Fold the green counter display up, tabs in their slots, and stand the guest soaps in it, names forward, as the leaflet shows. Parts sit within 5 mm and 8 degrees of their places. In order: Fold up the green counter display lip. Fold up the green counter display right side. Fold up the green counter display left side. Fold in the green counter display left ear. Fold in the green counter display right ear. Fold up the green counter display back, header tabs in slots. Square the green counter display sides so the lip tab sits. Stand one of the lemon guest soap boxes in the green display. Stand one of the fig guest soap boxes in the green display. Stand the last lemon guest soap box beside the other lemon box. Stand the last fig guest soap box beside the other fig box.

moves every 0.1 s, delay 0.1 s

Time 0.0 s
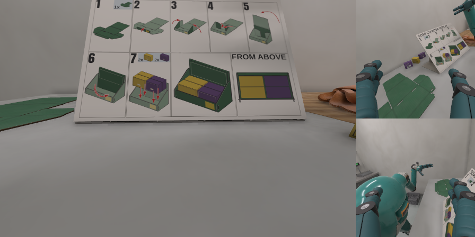C519 R533436294409507460461516591126t500425646i512574647m488574647e601501297 L403467264550507586580534450126t500575645i512426647m488426647e392533199 E490519

hold
R500497499 L500497500
R500489498501500500500e495490501 L500489499501500500500e500491501
R500479498e492481501 L500479498e501482502
R501473498501500500500e492474500 L500474499e500476503
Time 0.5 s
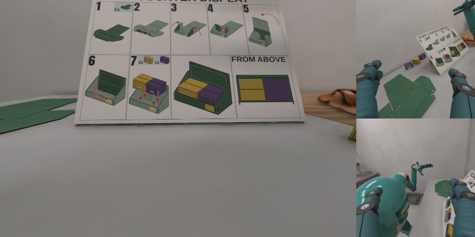C519 R533435293409507460461515591126t500425646i512574647m488574647e600502297 L403465263550506586580535451126t500575645i512426647m488426647e392534199 E490519

R501473499e494474499 L500473500500500500500e498474502
R500475500e495475497 L500475500e500476500
R499480501e496479494 L500480500e504478498
R499487502e496484490 L500486501e509483497
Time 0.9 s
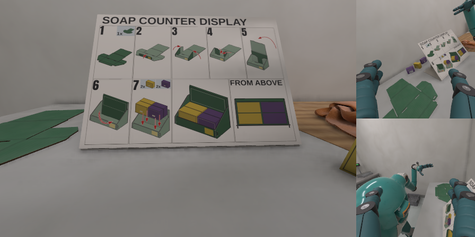C519 R534435291409507460461515591126t500425646i512574647m488574647e597501294 L404466261551506586580535451126t500575645i512426647m488426647e392534198 E490519

R500495503499500500500e496493490 L500495502499500500500e510489495
R500502503
hold
hold
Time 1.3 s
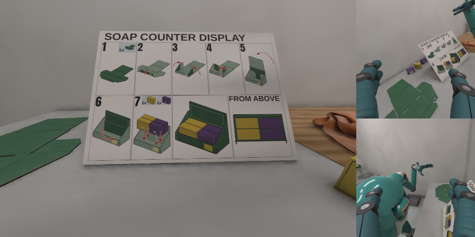C519 R534440291409507460461516591126t500425646i512574647m488574647e596505291 L404471261551507586580534450126t500575645i512426647m488426647e395537196 E490519

L500499499500500500500
hold
Lt500503499i500497499m500497499
Lt500512493i500488494m500488494
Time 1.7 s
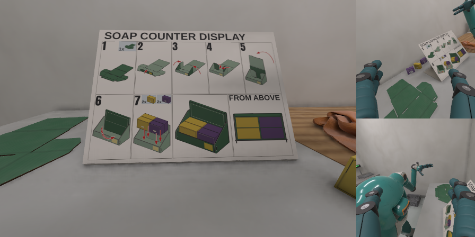C519 R534439291409507460461516591126t500425646i512574647m488574647e596505291 L404470261551507586580534450126t500575645i512426647m488426647e395536196 E490519

Lt500521486i500479487m500479487
Lt500523482i500476484m500476484
Lt500517485i500481486m500481486
Li500489492m500489492
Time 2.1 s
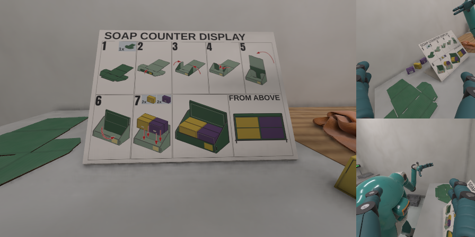C519 R534439291409507460461516591126t500425646i512574647m488574647e596505291 L404470261551507586580534450126t500596631i512405634m488405634e395536196 E490519

Lt500504496
hold
Rt500502500i500498500m500498500 L500499500t500498502i500503502m500503502
R500494500t500511500i500489500m500489500 L500494500t500489510i500512508m500513508
R500487500t500512500i500488500m500488500 L500487500t500488510i500513508m500513508
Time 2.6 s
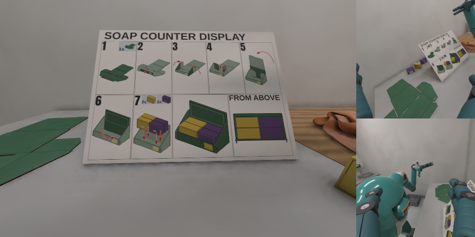C519 R534439291409507460461516591126t500425646i512573647m488573647e596505291 L404470261551507586580534450126t500602626i512398629m488398629e395536196 E490519

R500489500t500511500i500489500m500489500 L500489500t500488510i500512507m500512507
Rt500508499i500490499m500490499 Lt500487509i500509506m500510506
R500499500t500506500i500489500m500489500 L500499500t500488508i500512508m500513509
Rt500505500i500489500m500489500 Lt500488508i500512508m500511508
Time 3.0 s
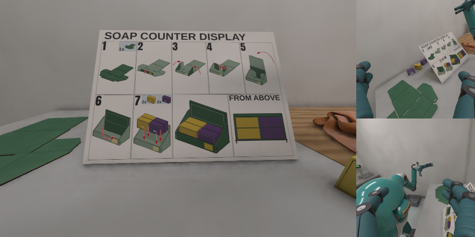C519 R534436291409507460461516591103t500439646i512559647m488559647e596502293 L404466261551507586580534450126t500588638i512412638m488412638e392534197 E490519

Rt500506500i500488500m500488500 Lt500489505i500513507m500511507
Rt500507500i500489500m500489500 Lt500490503i500513504m500514504
Rt500508500i500496500m500496500 Lt500492501i500513502m500515502
Rt500508500i500495500m500495500 Li500512500m500512500
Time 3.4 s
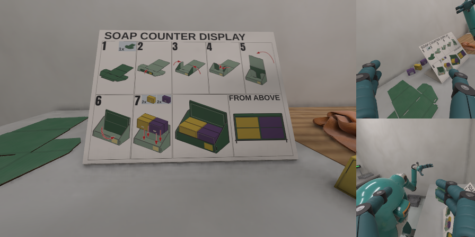C519 R534435291409507460461516591080t500447646i512544647m488544647e596501293 L404466261551507586580534450126t500572646i512429647m488429647e391534197 E490519

Rt500509500 Li500511500m500510499 B500501500
Rt500501500i500496500m500496500 Lt500497500i500511500m500510500 B499503498
Rt500498500i500499500m500499500 Lt500490500i500512500m500511500 B498507497
Rt500502500 Lt500489500i500512500m500512500 B497510495
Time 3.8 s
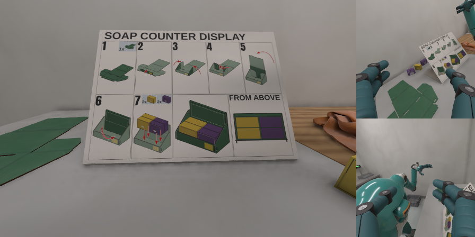C519 R534435291409507460461516591070t500454646i512541647m488541647e595501292 L404466261551507586580534450108t500568646i512443647m488443647e391534196 E490519

Lt500490500i500512500m500511500 B496513494
Lt500492500i500511500m500511500 B495517493
Rt500504500i500496500m500496500 Lt500492500i500505500m500505500 B494520492
Rt500515498i500487499m500487499 Lt500491500i500504500m500505500 B493522490
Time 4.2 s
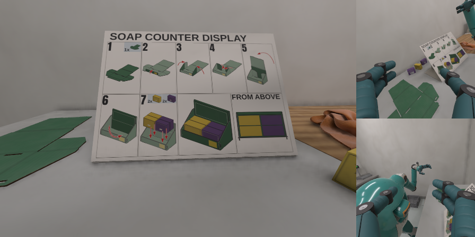C519 R534435291409507460461516591068t500456646i512541647m488541647e596501293 L404466261551507586580534450085t500557646i512455647m488454647e391534197 E490519

Rt500501500i500501500m500501500 Lt500490500m500502500 B493524488
Rt500498500i500504500m500504500 Lt500497500i500501500m500501500 B492527487
Lt500492499i500509499m500509499 B492530487
Lt500498500i500501500m500501500 B491532486
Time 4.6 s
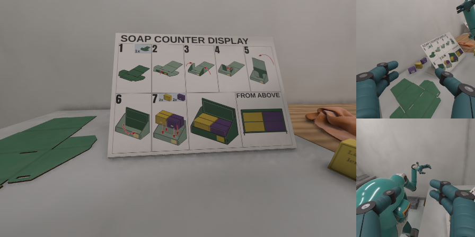C519 R534435291409507460461516591062t500460646i512539647m488539647e595502292 L404466261551507586580534450071t500547646i512458647m488458647e390534196 E490519

Ri500501500m500501500 Lt500496500 B490534485
B490535484
B490536483
B489538483
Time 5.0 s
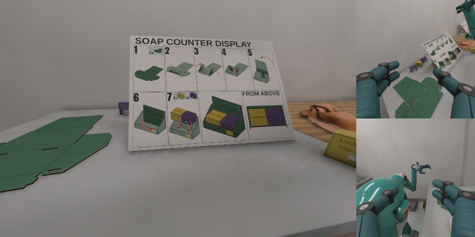C519 R534435291409507460461515591066t500458646i512541647m488541647e596502293 L404466261551507586580534450066t500543646i512460647m488460647e391534197 E490519

B489539483
B489540482
B489540482
B488540482
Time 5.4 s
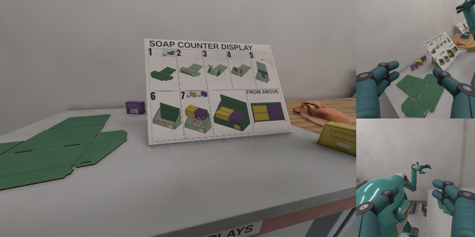C519 R534435291409507460461515591066t500458646i512541647m488541647e596502293 L404466261551507586580534450066t500543646i512460647m488460647e391534197 E490519

B489539482
B489539482
B489539482
B489538483
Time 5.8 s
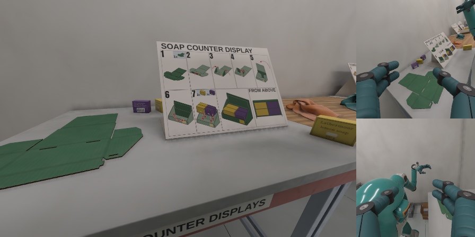C519 R534435291409507460461516591066t500458646i512541647m488541647e595502291 L404466261551507586580534450066t500543646i512460647m488460647e389534196 E490519

B489537483
B490535484
B491534485
B491531486
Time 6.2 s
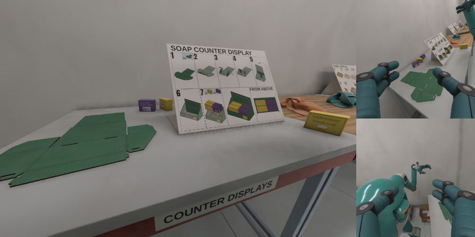C519 R534435291409507460461515591066t500458646i512541647m488541647e596502293 L404466261551507586580534450066t500543646i512460647m488460647e391534197 E490519

B491529487
B492527488
B493525489
B494522490
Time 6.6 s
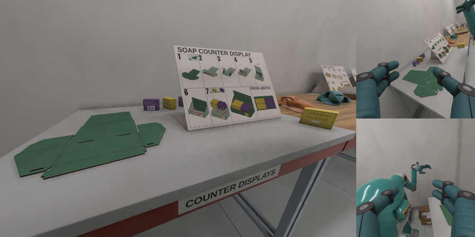C519 R534435291409507460461515591066t500458646i512541647m488541647e596502293 L404466261551507586580534450066t500543646i512460647m488460647e391534197 E490519

B495519491
B495516492
B496513494
B497509496
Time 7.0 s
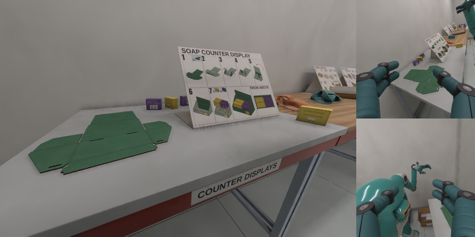C519 R534435291409507460461516591066t500458646i512541647m488541647e596502292 L404466261551507586580534450066t500543646i512460647m488460647e391534197 E490519

B498506497
B499503498
hold
hold
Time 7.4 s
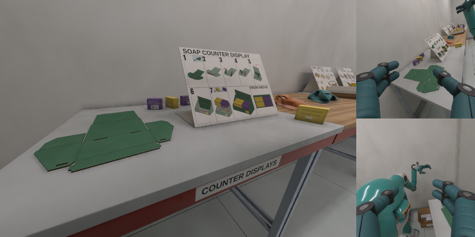C519 R534435291409507460461516591066t500458646i512541647m488541647e596501293 L404466261551507586580534450066t500543646i512460647m488460647e391534197 E490519

E503500
E520500
E545499
E565499
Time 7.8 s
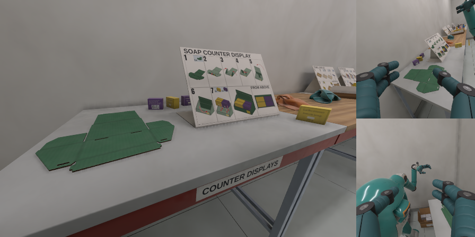C519 R535435291408507461463516592066t500458646i512541647m488541647e597501291 L404466263552507585579534449066t500543646i512460647m488460647e391534199 E491519

E565499
E545499
hold
hold
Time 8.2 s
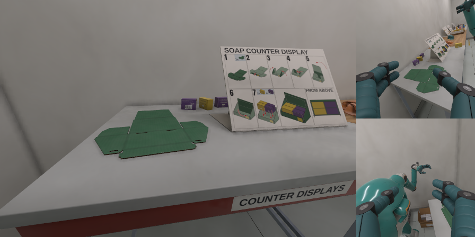C519 R550435280401507486487516598066t500458646i512541647m488541647e610502265 L416466286572507569563534431066t500543646i512460647m488460647e387534227 E505519

hold
hold
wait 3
L500500501
L501499504500501499500
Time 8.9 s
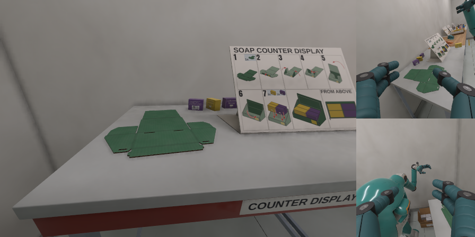C519 R551436278401507489490516598066t500458646i512541647m488541647e611502261 L418466288574507567561534429066t500543646i512460647m488460647e387534230 E507519

L502498508500503498500
L504498512500504498500
L505498515499505498500
L507498519499506497500
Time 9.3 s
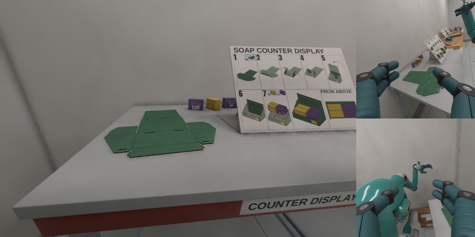C519 R551436278401507489490516598066t500458646i512541647m488541647e611502261 L420466292577506564559533426066t500543646i512460647m488460647e388533233 E507519

L509497523499507496500
L512497527498508497500
L516498531497509497500
L520500534497509497500
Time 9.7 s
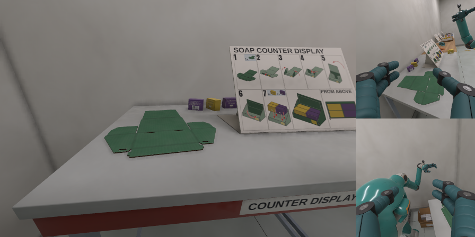C519 R551436278401507489490516598066t500458646i512541647m488541647e611502261 L425464302584504554551528419066t500543646i512460647m488460647e388532242 E507519

L523501536497509498500
L528502538496509500500
L532504540495508501500
L536507540494508502500e506486530
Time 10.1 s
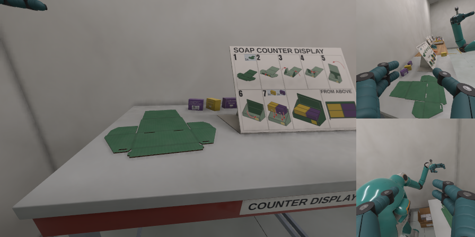C519 R551436278401507489490515598066t500458646i512541647m488541647e611502261 L436465318591505541539522411066t500543646i512460647m488460647e390528255 E507519

L539511540494508504500e505484529
L541514539494507506500e506483528
L543517538494506507500e507482528
L543521536495505509500e507481527
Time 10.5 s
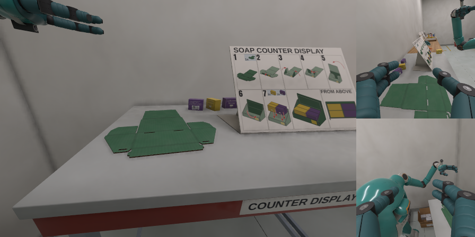C519 R551436278401507489490515598066t500458646i512541647m488541647e611502261 L453470334595514529527516405066t500543646i512460647m488460647e393521268 E507519

L541525534495504510500e507480525
L538528531495503512500e507479523
L533530529496501513500e507479521
L528532527497500514500e506479519
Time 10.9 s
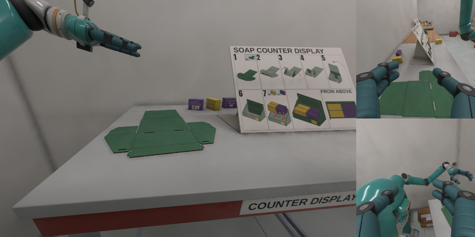C519 R551435278401507489490515598066t500458646i512541647m488541647e611501261 L471482348593531521518513402066t500543646i512460647m488460647e397512279 E507519

L523533525497500514500e506479517
L517533523498499514500e506480515
L511532522499499514500e505481514
L506529520499498513500e504482512
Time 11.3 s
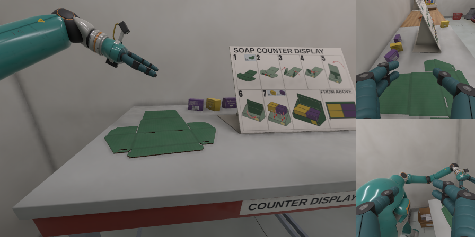C519 R551436278401507489490516598066t500458646i512541647m488541647e611502261 L480498360583552520515513402066t500543646i512460647m488460647e401501288 E507519

L502527518500498513500e503483510
L498523517501498512500e503483508
L496521515500498510500e503486507
L495516512500498509500e502488506
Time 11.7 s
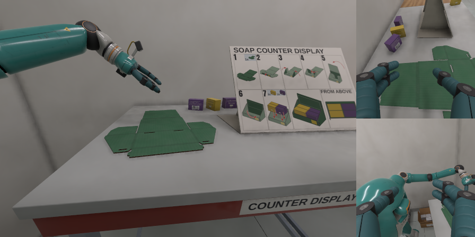C519 R551436278401507489490515598066t500458646i512541647m488541647e611502261 L479509367572566522515516402066t500543646i512460647m488460647e402494292 E507519

L494514510501498507500e501492504
L495509508501498505500e501493503
L496506505500499504500
L498503502
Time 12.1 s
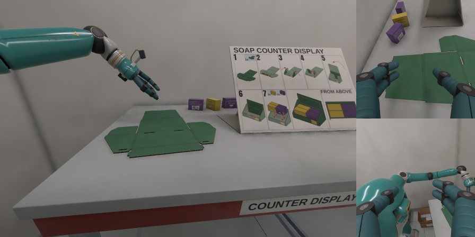C519 R551436278401507489490515598066t500458646i512541647m488541647e611502261 L477513371566571524516518403066t500543646i512460647m488460647e403492293 E507519

hold
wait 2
R499500500
R498501501498500499500
R495503502496500498500
